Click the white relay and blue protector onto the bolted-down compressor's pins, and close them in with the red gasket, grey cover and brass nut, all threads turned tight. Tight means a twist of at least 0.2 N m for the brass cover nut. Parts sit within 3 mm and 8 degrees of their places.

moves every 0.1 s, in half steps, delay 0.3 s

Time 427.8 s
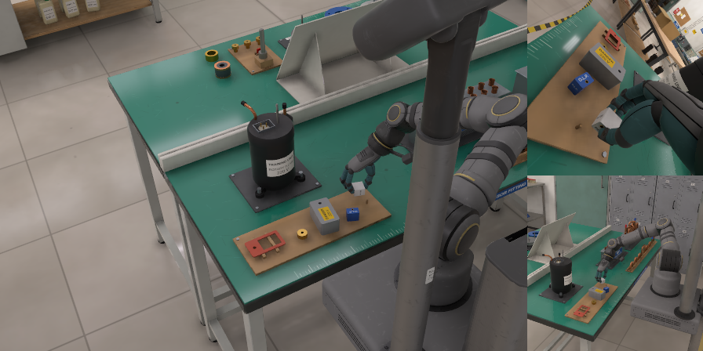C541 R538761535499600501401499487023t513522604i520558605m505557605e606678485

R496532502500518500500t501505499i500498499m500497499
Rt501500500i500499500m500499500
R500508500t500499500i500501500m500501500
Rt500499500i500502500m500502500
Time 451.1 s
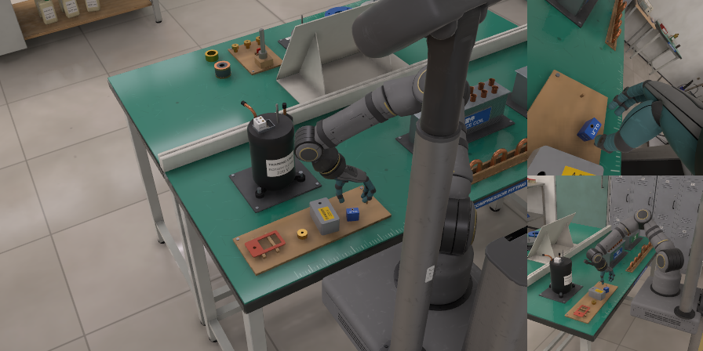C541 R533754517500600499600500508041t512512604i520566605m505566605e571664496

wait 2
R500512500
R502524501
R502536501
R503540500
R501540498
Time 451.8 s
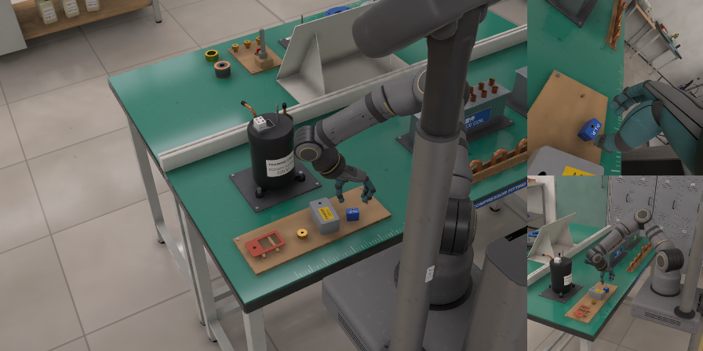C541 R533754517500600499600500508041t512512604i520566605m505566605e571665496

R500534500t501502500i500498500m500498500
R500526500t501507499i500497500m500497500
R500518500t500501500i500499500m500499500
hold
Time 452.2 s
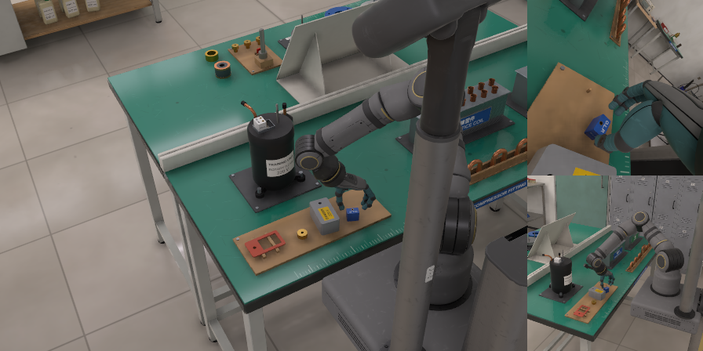C541 R534761517500600499600500508041t512512604i520566605m505566605e569668498

hold
R502500501t500499500
hold
hold
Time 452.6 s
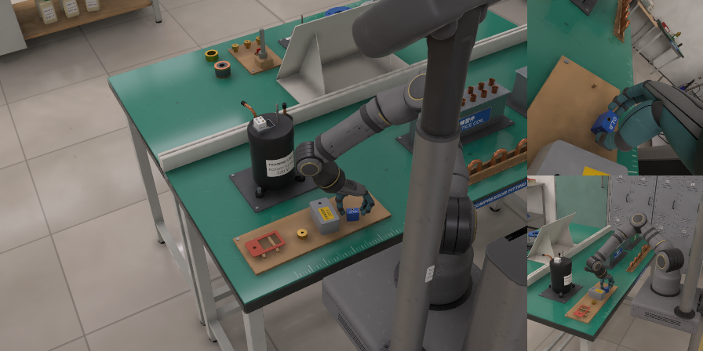C541 R533765517500600499600500508037t513515604i520565605m505565605e568670499

Rt500505500i500495500m500495500
hold
Ri500495500
Rt500504500i500495500m500495500
Rt500504500i500495500m500495500
Rt500499500i500498500
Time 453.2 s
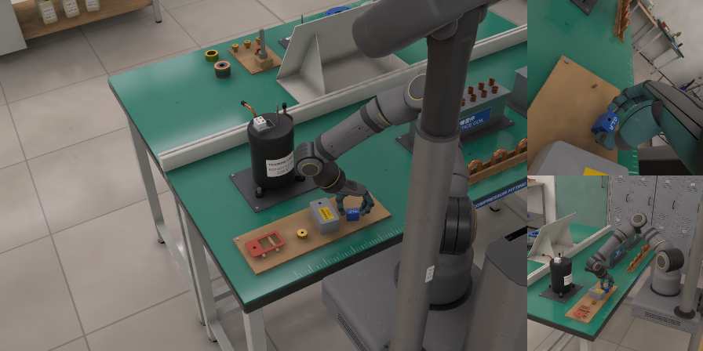C541 R534765517500600499600500508032t513517604i520561605m505562605e568670499

Rt500503499m500500499
Rt501508498i500498499m500499499
Rt501513497i499496499m500497499
Rt501511498m500496499
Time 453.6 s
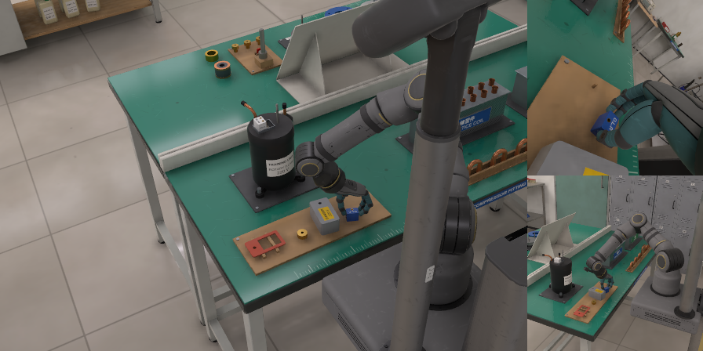C541 R534765517500600499600500508027t513518605i520558606m505558605e568670499

Ri499494499m500495499
Rm500494498
hold
hold
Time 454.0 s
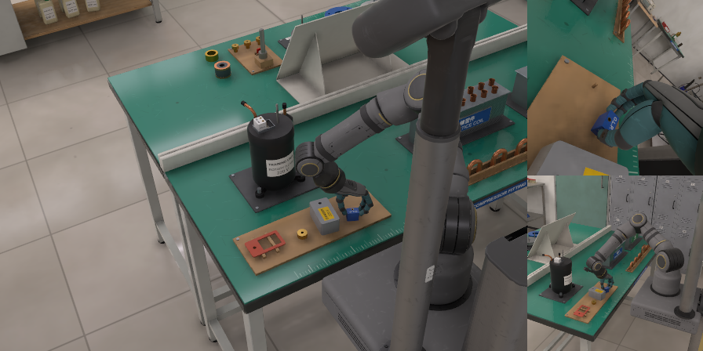C541 R534765517500600499600500508026t513520604i520559605m505559605e568670499

R499478502500498500500
R496454502500496500500
R492428504501486498500e510458477
R484410508500474500500e512450469
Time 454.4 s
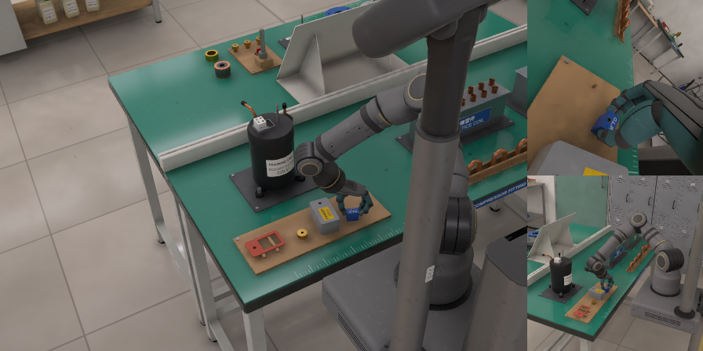C541 R534765517500600499600500508025t513520604i520558605m505558605e568670499

R476398514500458500500e511444463
R467394520500448500500e511442457
R463396522500438500500e509446456
R459400524500434500500e512454456
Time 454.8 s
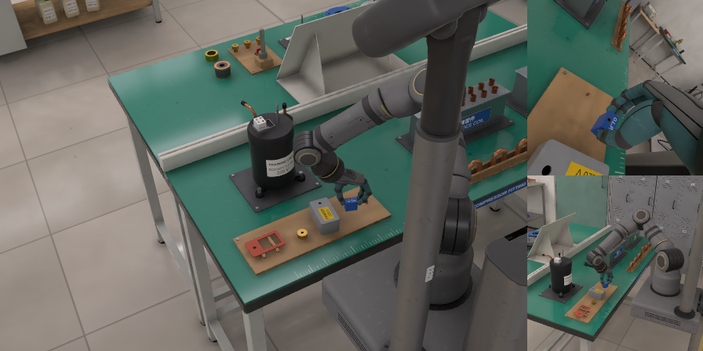C541 R532754518500600500599500515025t513520604i520558605m505558605e569664495

R456404527500430500500e516460460
R453410527501428498500e518468464
R451416530501426498500e522476469
R450420532500424500500e524486476
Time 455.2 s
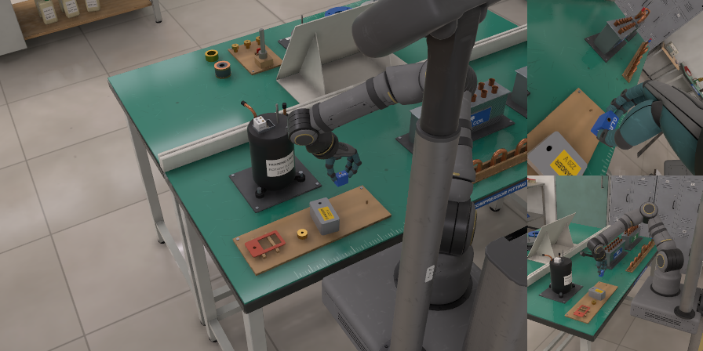C541 R526736522500600500587500549025t513520604i520558605m505558605e572654488

R446422536500424500500e527494485
R445426541502424501500e527502495
R441430543502426501500e521512506
R437436547500426500500e513520515
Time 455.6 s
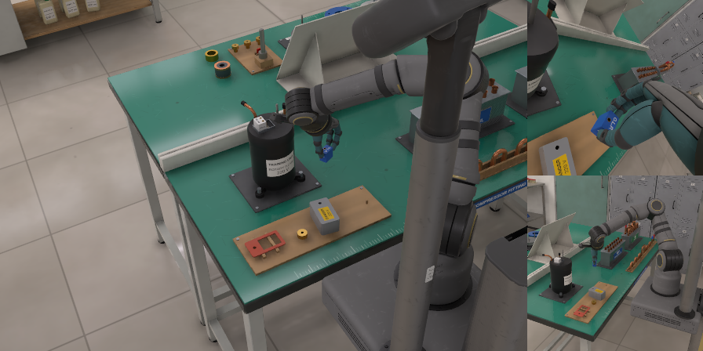C541 R517720526501600500557500582025t513520604i520558605m505558605e575649482

R434442555500428500500e501528528
R429454561501428498500e489534540
R424472570503432500500e476544550
R424496578502438501500e462554554
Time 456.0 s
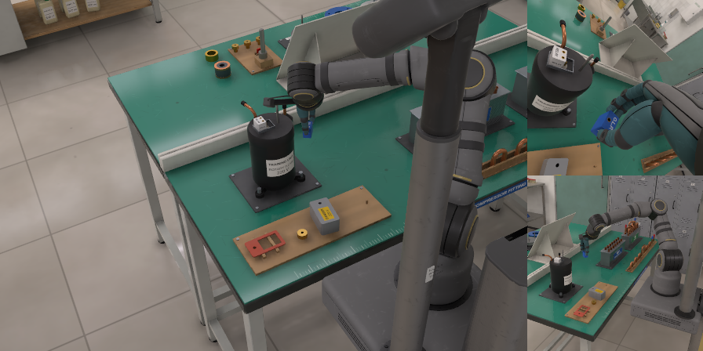C541 R506707534500600500514500599025t513520604i520558605m505558605e579651482

R432524577502448501500e458558553
R444544571500460500500e459558546
R461550556500474500500e467550535
R474548540500486500500
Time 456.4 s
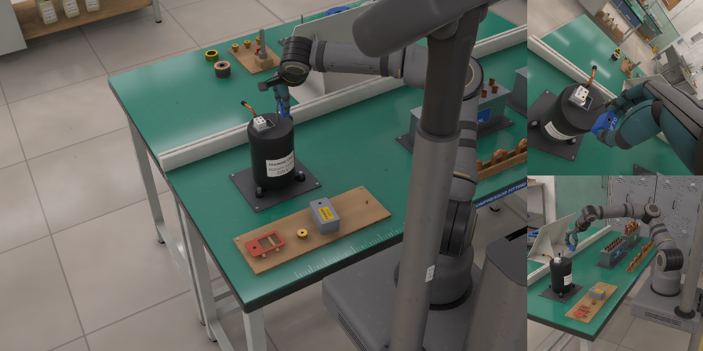C541 R493701545501600500473500596025t513520604i520558605m505558605e575658490

R487532523502494501500
hold
hold
hold
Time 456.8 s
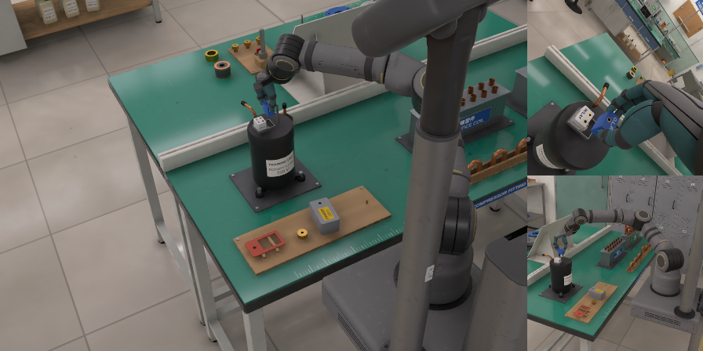C541 R484709556501600500455500589025t513520604i520558605m505558605e568667497

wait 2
R501502498t500510498i500495499m500496499
R501504498500498503500t500509498i500496499
R501506498t500508498m500497499
R500508500
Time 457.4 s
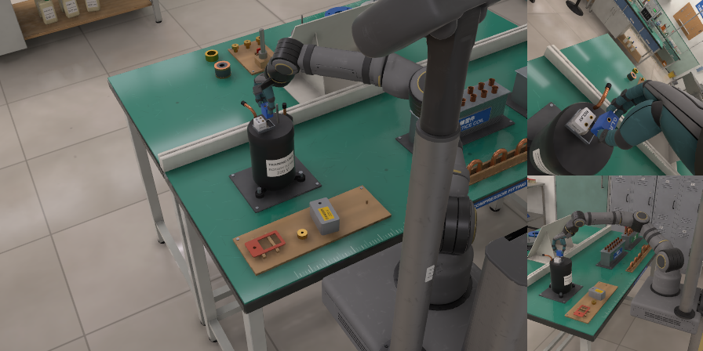C541 R484711557500600501454499589025t513520604i520558605m505558605e568668498

R502512501t500507499
R502516501i500497499
R500518500t501507499
R500516500
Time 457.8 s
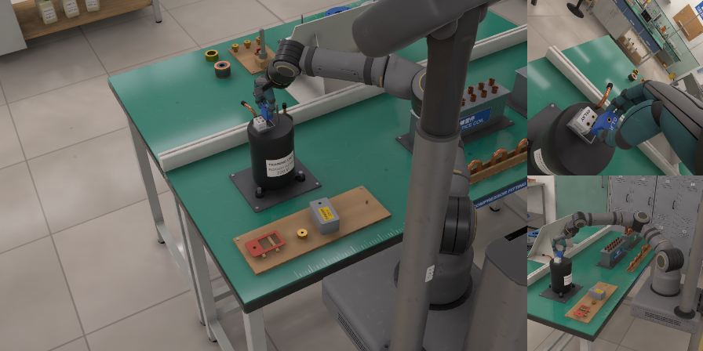C541 R484712557499600501453498588026t512520604i520558605m506558605e569668498

R500512500
R500510500
R500508500
R500508500t501507499
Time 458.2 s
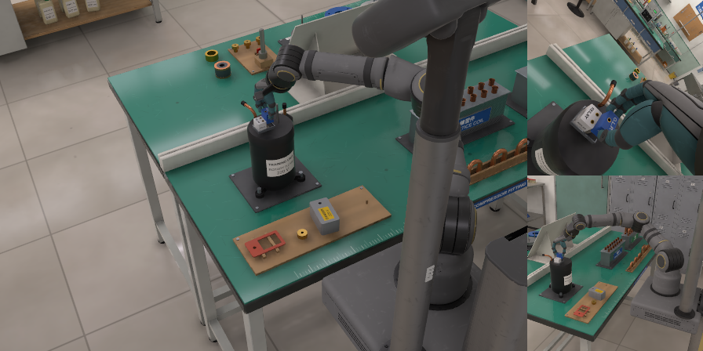C541 R484715557499600501453499588026t512520604i521558605m506558605e569669498

R500510500
R500512500
hold
hold
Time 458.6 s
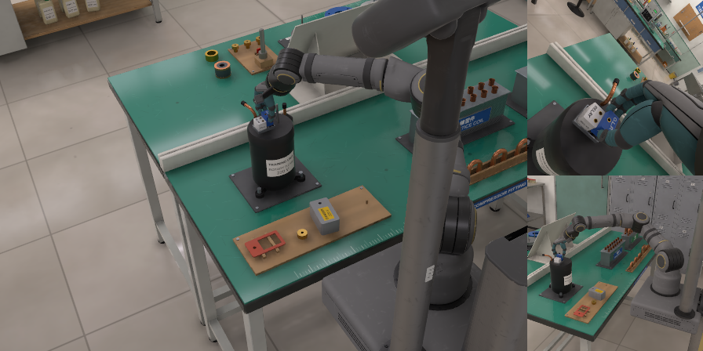C541 R483717557499600501453498588026t513520604i521558605m506558605e569669499

R502504501
hold
hold
R500498500
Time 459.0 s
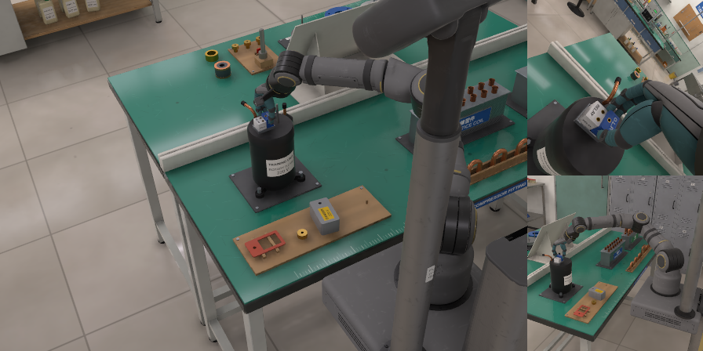C541 R484718557499600501453498588026t513519605i521558605m506558605e569670499

R500494500m499498500
R500490500
R502488501
R502490501
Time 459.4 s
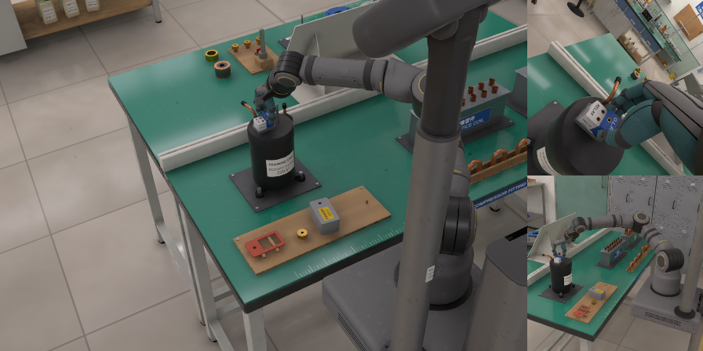C541 R484718557499600501453498588026t513519605i521558605m506558604e569670499

hold
hold
hold
R500500500500500497500
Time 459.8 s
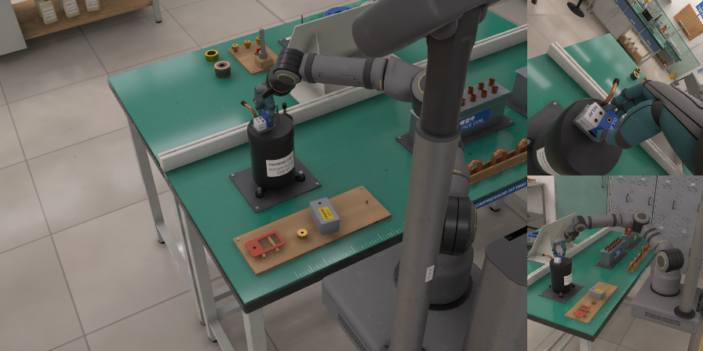C541 R484716557499600501453499588026t513520605i521558605m505558605e569669498

R500502500498498496500
R500506500
R500508500
R500510500
R500510500
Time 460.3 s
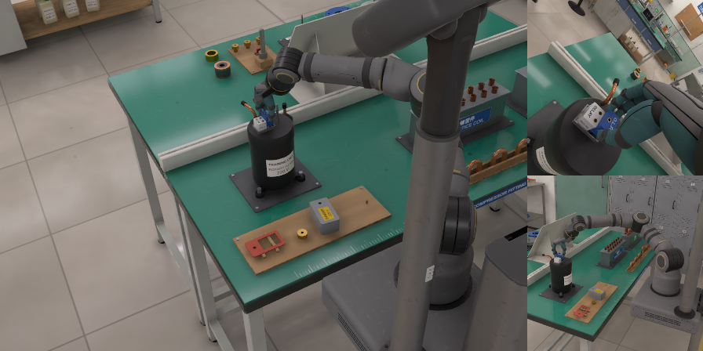C541 R484717557500600501453500588026t513520605i521558605m505558605e568669498

hold
hold
hold
R502502501t501510498i499495499m500496499
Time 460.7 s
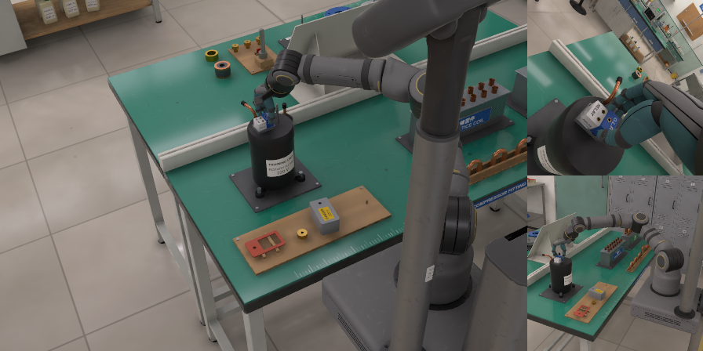C541 R483718557501600500452500588026t513520605i521558605m505558605e568669499

Rt502519494i498491498m500492497
R502504501t503528489i498486496m500487495
R500506500t503528489m500487495e502510504
R500510500t501521493i498488497m500489496
R500514500t501522493i498487497
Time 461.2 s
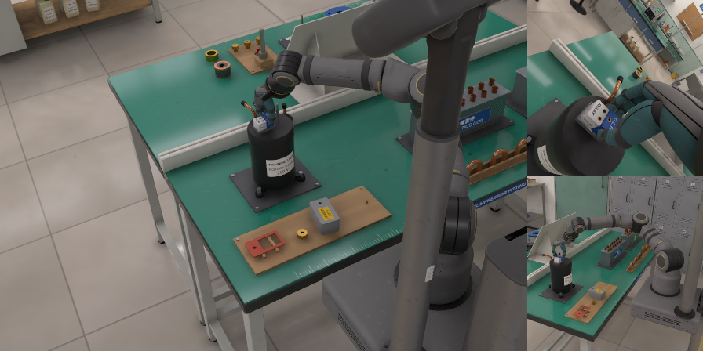C541 R484719557501600500452500588025t513520604i520558605m505558605e568670499

R502516501t502525491i498486496m500487495
R502520501t502528489i498485495m500486495
R500524503
R500528503
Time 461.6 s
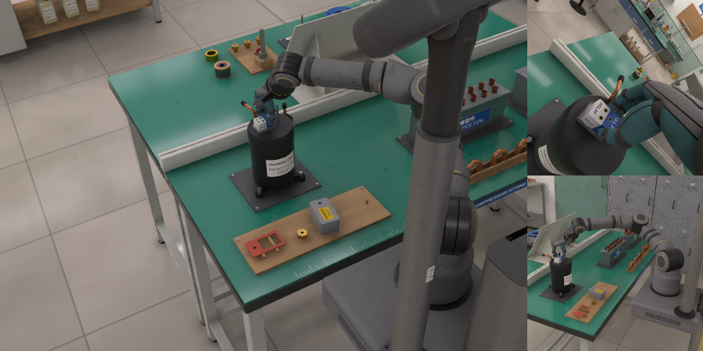C541 R483719557500600501452500588024t513522604i520557605m505558605e568671499

R500532503
R500534503
R500534503
hold
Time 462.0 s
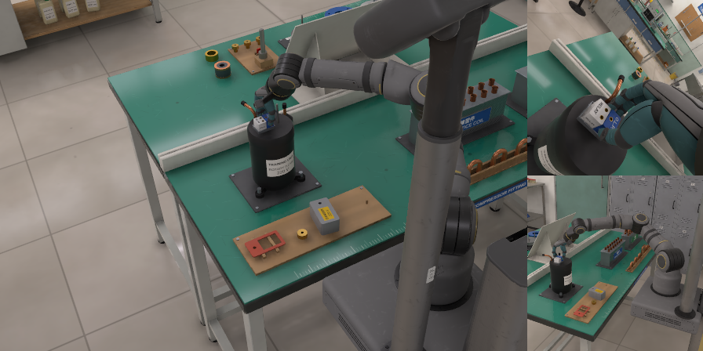C541 R484720557500600501452499588023t513522604i521557605m505557604e568671499

hold
R502524501
R502516501
R502506501
R502500501
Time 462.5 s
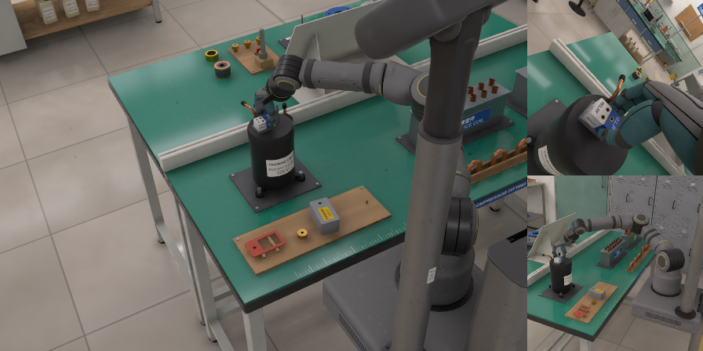C541 R483720557500600501452499588023t513521604i520557604m505557604e568671499

R502496501
R502496501
R502496501
hold
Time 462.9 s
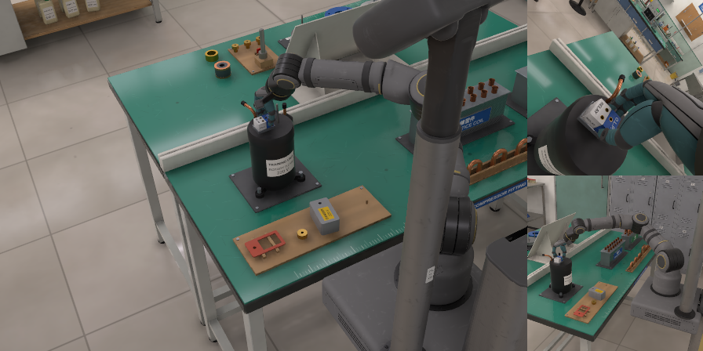C541 R483720557500600501452500588023t513521604i521557605m505557604e568671499

hold
Rt501515496i499493499m500493498
R502500501t500501500i500500501m500499500
Rt500499500i500501500m500501500
Rt500499500i500501500m500502500
Rt500499499i500502499m500502499
Rt500498500i500503500m500503500
Rt499493500i499508500m500506500
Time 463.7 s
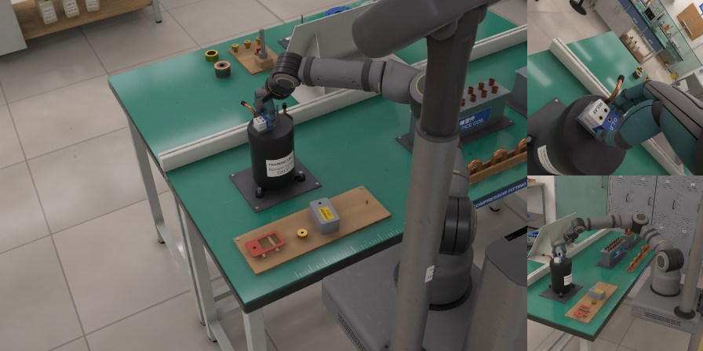C541 R484720557501600500452500588028t514518604i521558605m505558605e568670499

Rt499495500i499506500
Rt499497500i499503500
hold
hold
R501478498500498500500t500495500i500505500m500506500
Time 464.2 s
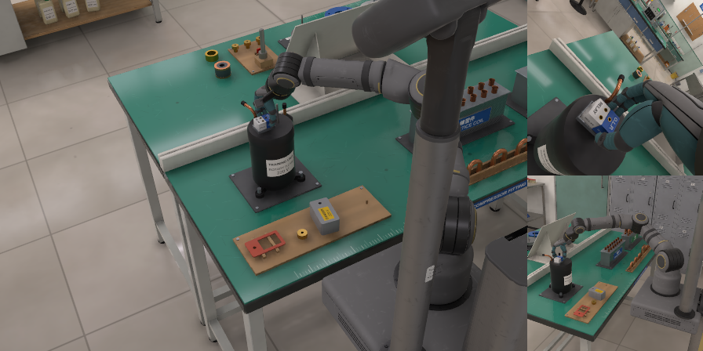C541 R484720557501600500452500588038t513513604i520565605m505563605e568670499

R499458494500492500500t500490500i500511500m500512500
R498440480500478500500t500490500i500511500e515492494
R497440462500460500500e527498495
R497454439500442500500e540508498
R495476425499428502500e544520502
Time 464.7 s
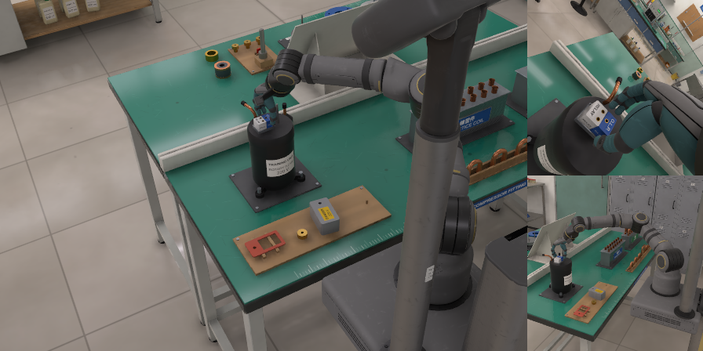C541 R483717557501600500451500587048t513509604i520570605m505570605e568669498

R495496419499420502500e541536509
R493510421499414502500e532550515
R492520425500410500500e519560518
R493526431498410499500e505566519
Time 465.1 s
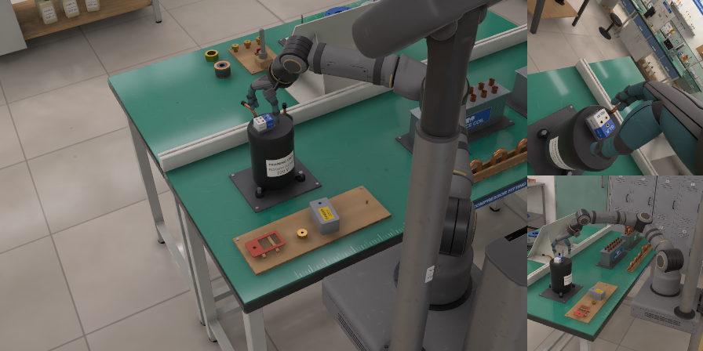C541 R483708547501600501427500568062t513502604i520576605m505576605e574670498

R495530435498408499500
R495532438497408500500
R496534441499408502500
R494538442500408500500e460550515
